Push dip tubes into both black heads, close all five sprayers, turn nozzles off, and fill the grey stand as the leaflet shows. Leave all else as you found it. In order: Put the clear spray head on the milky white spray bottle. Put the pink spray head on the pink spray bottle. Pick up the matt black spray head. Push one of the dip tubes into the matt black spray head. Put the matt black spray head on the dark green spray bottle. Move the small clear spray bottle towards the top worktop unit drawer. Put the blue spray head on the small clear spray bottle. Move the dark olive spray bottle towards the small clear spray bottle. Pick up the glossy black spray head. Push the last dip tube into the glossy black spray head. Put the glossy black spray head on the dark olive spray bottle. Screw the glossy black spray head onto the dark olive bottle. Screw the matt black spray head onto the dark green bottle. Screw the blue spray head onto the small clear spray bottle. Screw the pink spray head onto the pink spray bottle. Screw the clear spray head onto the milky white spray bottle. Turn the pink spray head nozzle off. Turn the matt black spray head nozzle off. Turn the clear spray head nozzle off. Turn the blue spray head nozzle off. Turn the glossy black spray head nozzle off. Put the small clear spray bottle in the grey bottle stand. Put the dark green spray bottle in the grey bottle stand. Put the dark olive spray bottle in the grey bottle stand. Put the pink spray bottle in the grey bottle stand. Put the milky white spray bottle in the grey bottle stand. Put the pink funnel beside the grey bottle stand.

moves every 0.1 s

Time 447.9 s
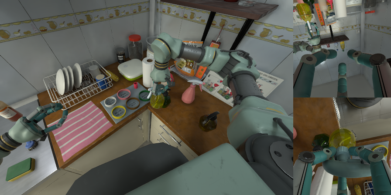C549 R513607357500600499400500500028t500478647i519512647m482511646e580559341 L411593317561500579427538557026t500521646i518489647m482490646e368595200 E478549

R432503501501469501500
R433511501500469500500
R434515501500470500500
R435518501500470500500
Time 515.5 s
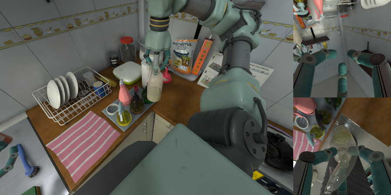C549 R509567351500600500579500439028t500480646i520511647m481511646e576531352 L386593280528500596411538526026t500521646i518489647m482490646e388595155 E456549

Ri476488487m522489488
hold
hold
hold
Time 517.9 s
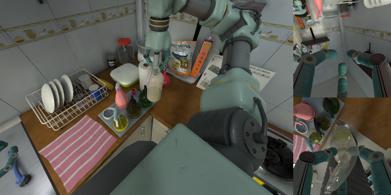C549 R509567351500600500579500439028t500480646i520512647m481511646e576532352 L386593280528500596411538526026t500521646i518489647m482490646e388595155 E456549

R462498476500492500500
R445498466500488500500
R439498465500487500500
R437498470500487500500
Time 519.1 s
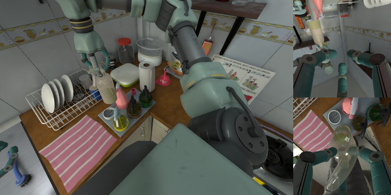C549 R449568349501600499598499479028t500480646i520512647m481511646e520521357 L386593279528500596411538526026t500521646i518489647m482490646e389595155 E456549

R453526529501487501500
R465542522501487501500i476489487m523490487
R478554516501487501500
R491563509500487501500
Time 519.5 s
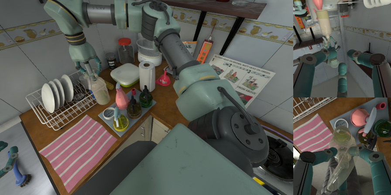C549 R437583356501600500600499494028t500480646i520512647m481512646e508527356 L387593279528500596411538526026t500521646i518489647m482490646e389595155 E456549

R498566504500487501500
R502567501500487500500
R502563499500488500500
R502545499500492500500
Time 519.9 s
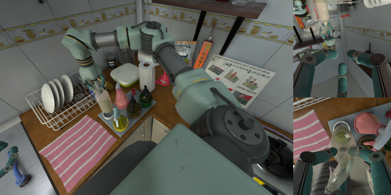C549 R436606357501600500600499508028t500481646i520512647m481512646e507541358 L387593279528500596411538526026t500521646i518489647m482490646e389594154 E456549

R502523499
hold
hold
hold
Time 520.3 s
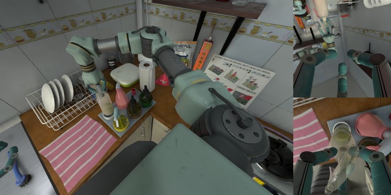C549 R437609357501600500599499510028t500481646i520512647m481512646e507544358 L387593279528500596411538526026t500521646i518489647m482490646e389594155 E456549

hold
hold
hold
R503498501
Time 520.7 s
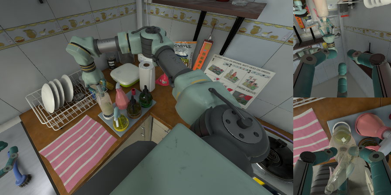C549 R437609357501600500599499510028t500481646i520512647m481512646e507544358 L387593279528500596411538526026t500521646i518489647m482490646e389595155 E456549

hold
hold
hold
hold
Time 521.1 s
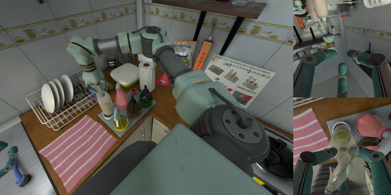C549 R437609357501600500599499510028t500481646i520512647m481512646e507544359 L387593279528500596411538526026t500521646i518489647m482490646e389595155 E456549

hold
hold
R499505499501499500500
R497512499501499499500
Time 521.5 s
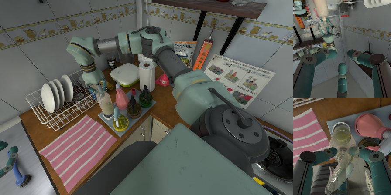C549 R437610357501600500599499511028t500481646i520512647m481512646e507544358 L387593279528500596411538526026t500521646i518489647m482490646e389595155 E456549

R497516499
R499515499
R501513500
R502513500
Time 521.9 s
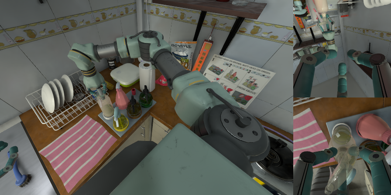C549 R436616357502600501599498511028t500481646i520512647m481512646e505548358 L387593279528500596411538526026t500521646i518489647m482490646e389595155 E456549

R502513500
R502511500
R501507499
Rt501515493m523490488
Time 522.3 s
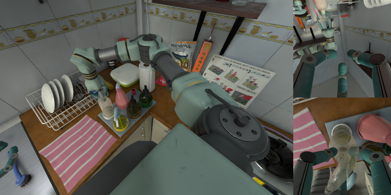C549 R436620357502600501599498511028t500481646i520512647m481512646e505550358 L387593279528500596411538526026t500521646i518489647m482490646e389595155 E456549

hold
R502500500
hold
hold
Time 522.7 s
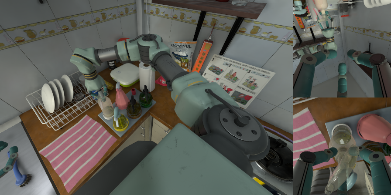C549 R436620357502600501599498511028t500481646i520512647m481512646e505550358 L386593279528500596411538526026t500521646i518489647m482490646e389595155 E456549

R502501500t500508497i487494495m512495495
Rt500499500i499500500m501500500
Rt500498500i501501500m499501500
Rt500497500i502501500m498501500
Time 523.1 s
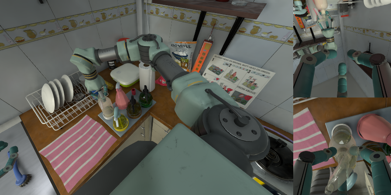C549 R436620357502600501599498511032t500479646i521514647m479513647e505550358 L386593279528500596411538526026t500521646i518489647m482490646e389595155 E456549

Rt500497500i503501500m497501500
Rt500491500i507503500m494504500
Rt500486500i511505500m489506500
Ri508504500m492504500
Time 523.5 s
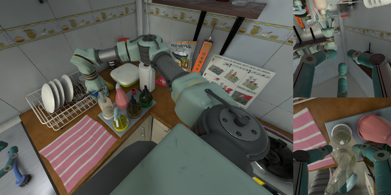C549 R436620357502600501599498511047t500470646i527516647m473516647e505551358 L387593279528500596411538526026t500521646i518489647m482490646e389595155 E456549

hold
hold
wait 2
R503486500
R505472500
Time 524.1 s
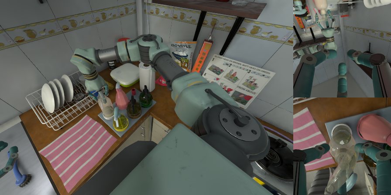C549 R436620357502600501599498511058t500463646i532518647m468518647e505550358 L387593279528500596411538526026t500521646i518489647m482490646e389595155 E456549

R505461501
R505457500
R507456501
R512456503
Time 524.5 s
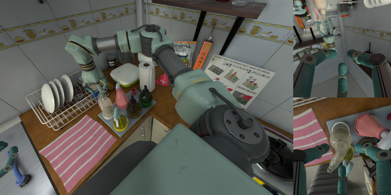C549 R437606357502600501599498511058t500463646i532518647m468518647e507542358 L387593279528500596411538526026t500521646i518489647m482490646e389595155 E456549

R524458507
R533462510
R529473509
hold
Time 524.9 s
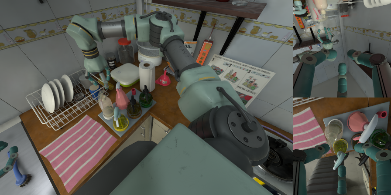C549 R445594360502600501599498511058t500463646i532518647m468518647e515534359 L387593279528500596411538526026t500521646i518489647m482490646e389595155 E456549

hold
hold
R501499499
hold
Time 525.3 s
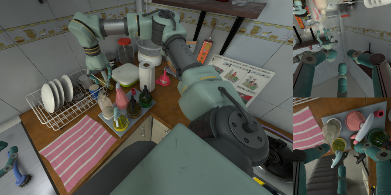C549 R446593361502600501599498511058t500463646i532518647m468518647e516533359 L386593279528500596411538526026t500521646i518489647m482490646e389595155 E456549

hold
B501497505
R502499500 B503487519
B506475537
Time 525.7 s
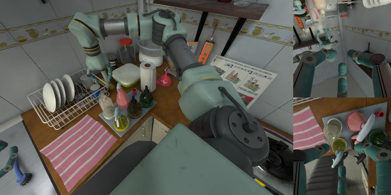C548 R447592361502600501599498511058t500463646i532519647m468518647e517533361 L387593280528500596411538526026t500521646i518489647m482490646e390595156 E456549

B509467551
B510464556
B509467550
B506475537
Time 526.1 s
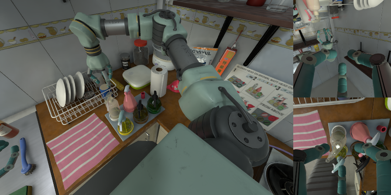C549 R446593361502600500599498511058t500463646i532518647m468518647e515533359 L386593280528500596411538526026t500521646i518489647m482490646e388594154 E456549

B503488518
hold
hold
hold
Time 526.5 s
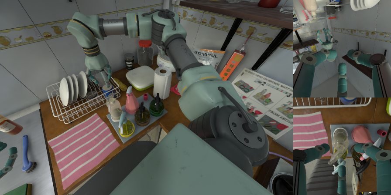C549 R446592360502600501599498511058t500463646i532519647m468518647e516533359 L386593279528500596411538526026t500521646i518489647m482490646e389595154 E456549

hold
hold
hold
hold
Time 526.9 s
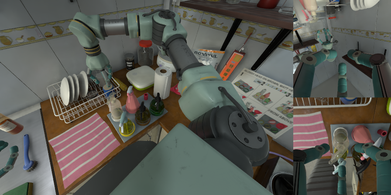C549 R447593361502600501599498511058t500463646i532519647m468518647e516533359 L387593280528500596411538526026t500521646i518489647m482490646e389595155 E456549

hold
hold
hold
hold
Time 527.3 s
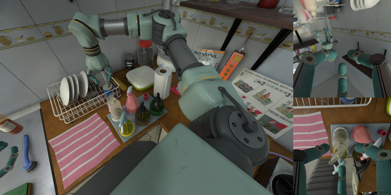C549 R447593361502600501599498511058t500463646i532519647m468518647e516533360 L387593279528500596411538526026t500521646i518489647m482490646e389595155 E456549

hold
R519487508500501500500t500503500i496498499m503498500
R535474516t500504500i495497499m504497500
R548463522500502501500t500504500i495497500m504498500
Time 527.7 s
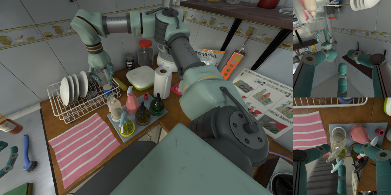C549 R449591362502600501599498511054t500465646i530518647m469517647e521531360 L387593279528500596411538526026t500521646i518489647m482490646e389595155 E456549

R552460523500502501500t500504500m504498500
R553461523500502500500t500504499i495497498m506497498
R552461523500502500500t500502500i499499500m502499500
R551461523500502500500t500504499i494497498m505497498
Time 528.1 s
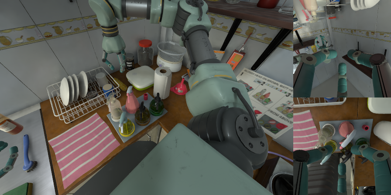C549 R468576371501600501600499508042t500470646i525514646m475514646e536524360 L386593279528500596411538526026t500521646i518489647m482490646e389595155 E456549

R551461523500503500500t500499501i501501501m499501501
R551461523t500499501m498501501
R551461523500502500500
R552461523500502500500
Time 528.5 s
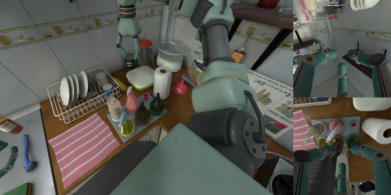C549 R485564379501600501600499506043t500470647i525515646m475515647e550519356 L386593279528500596411538526026t500521646i518489647m482490646e389595155 E456549

R552463523500502499500i501500500
R554468524500502499500
R556477525500502499500
R557494525500503500500
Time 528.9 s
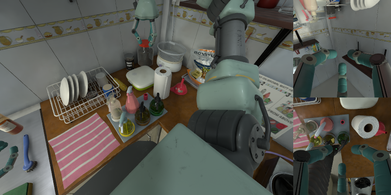C549 R502553387501600500600499503044t500470647i526515646m474515647e560514352 L386593279528500596411538526026t500521646i518489647m482490646e389595155 E456549

R555512524
R551529523500502500500
R547540521500502500500
R544546519500502500500
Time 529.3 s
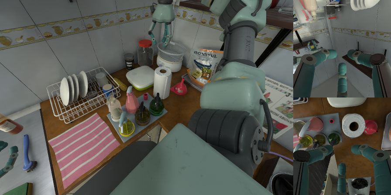C549 R520560396500600500600500501044t500470647i526515646m474515647e571520351 L386593280528500596411538526026t500521646i518489647m482490646e388595155 E456549

R542549518500502500500
R541549517500502499500
R540549517500503500500
R540549517
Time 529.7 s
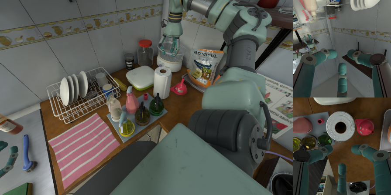C549 R532575401500600499600500499044t500470647i526515646m474515647e579531350 L386593280528500596411538526026t500521646i518489647m482490646e388595155 E456549

R540549517501502500500
R541549517501502500500
R540549517501502500500
R540549517500503500500
